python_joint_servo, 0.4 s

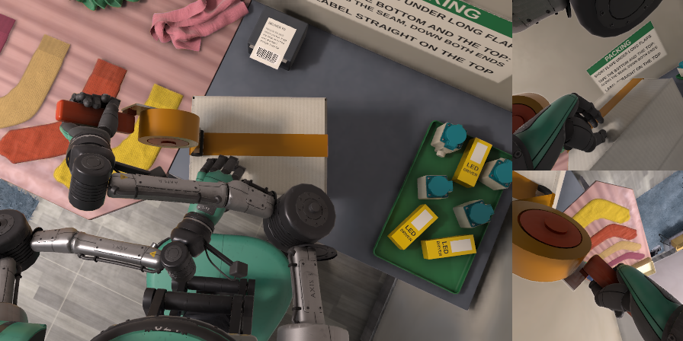R joints 69 0 -67 99 26 -89 -86, 487 154 419, 99 4 -16, -16 46 -87, 0, tips 37 73 95, 18 33 91, 6 30 76, -9 26 74, -18 29 84. L joints 45 28 -84 129 -14 -82 76, 366 -74 254, 44 -19 -88, -84 27 -48, 11, tips 16 -34 124, 21 -60 126, 4 -60 125, -13 -61 122, -27 -63 110. Torso joints 395. Base. Camera 269 -131 1199, 12 2 -99, 8 -100 -1
right.servo_j([1.201, -0.002, -1.174, 1.730, 0.458, -1.561, -1.503])
right.gripper.move(0.000)
right.move_thumb(0.037, 0.073, 0.095)
right.move_index(0.018, 0.033, 0.091)
right.move_middle(0.006, 0.030, 0.076)
right.move_ring(-0.009, 0.026, 0.074)
right.move_little(-0.018, 0.029, 0.084)
left.servo_j([0.791, 0.483, -1.472, 2.257, -0.251, -1.423, 1.321])
left.gripper.move(0.011)
left.move_thumb(0.016, -0.034, 0.124)
left.move_index(0.021, -0.060, 0.126)
left.move_middle(0.004, -0.060, 0.125)
left.move_ring(-0.013, -0.061, 0.122)
left.move_little(-0.027, -0.063, 0.110)
torso.move(0.395)
base.move(0.000, 0.000, 0.000)

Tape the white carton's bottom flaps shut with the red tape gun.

right.servo_j([1.299, -0.110, -1.282, 1.573, 0.499, -1.511, -1.430])
right.move_thumb(0.034, 0.088, 0.079)
right.move_index(0.018, 0.032, 0.090)
right.move_middle(0.005, 0.031, 0.074)
right.move_ring(-0.009, 0.026, 0.071)
right.move_little(-0.016, 0.027, 0.081)
left.servo_j([0.786, 0.483, -1.483, 2.235, -0.254, -1.410, 1.324])
left.gripper.move(0.033)
left.move_thumb(0.013, -0.013, 0.127)
left.move_index(0.021, -0.060, 0.125)
